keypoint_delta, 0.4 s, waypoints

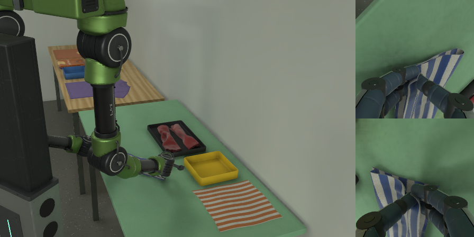R -40 984 1493, -11 84 53, -23 50 -84, 0, tips 0 -5 146, 12 3 148, -12 3 147. L -272 983 1593, 39 84 36, 31 -49 81, 0, tips 0 5 146, 12 -3 147, -12 -5 147. Base. Camera 1014, 1 43 90, 100 -3 0

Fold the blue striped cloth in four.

R498506492500500500500500500t500517490i500485492m500486493 L496507492502499500502499500t500482490i500514493m500515493 B500500500
